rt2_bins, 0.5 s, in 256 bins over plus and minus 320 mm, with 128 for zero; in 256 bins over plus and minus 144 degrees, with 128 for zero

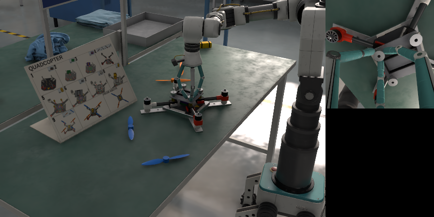R 455 237 85, 0 0 -100, 39 -92 0, 21, tips 0 -19 199, 15 6 199, -12 10 199. Base. Camera 52 1594 817, 32 -81 -49, -93 -36 0

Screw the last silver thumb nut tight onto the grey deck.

0 128 128 129 128 128 172 218 128 128 128 129 129 128 127 129 128 128 128 128
